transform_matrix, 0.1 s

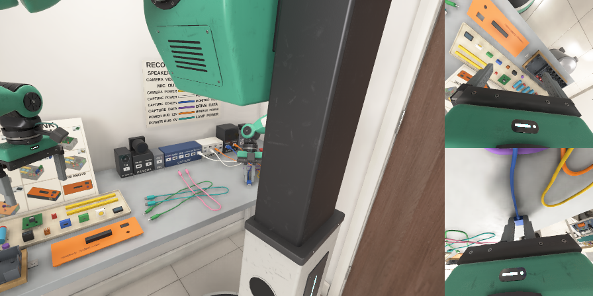R 272 -359 15, -35 36 -87, -71 -70 0, 19. L 368 342 212, 0 0 -100, -41 91 0, 110. Base. Camera -291 397 548, 64 -66 -39, -70 -71 5
right matrix: 0.607 -0.712 -0.352 0.272 -0.616 -0.702 0.358 -0.359 -0.502 0.000 -0.865 0.015; gripper: 0.019
left matrix: -0.913 -0.407 0.002 0.368 -0.407 0.913 0.003 0.342 -0.003 0.002 -1.000 0.212; gripper: 0.110
base: 0.000 0.000 0.000

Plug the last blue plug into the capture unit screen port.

right matrix: 0.607 -0.713 -0.352 0.276 -0.617 -0.701 0.357 -0.365 -0.501 0.001 -0.865 0.018; gripper: 0.000
left matrix: -0.913 -0.407 0.001 0.368 -0.407 0.913 0.003 0.341 -0.002 0.002 -1.000 0.212
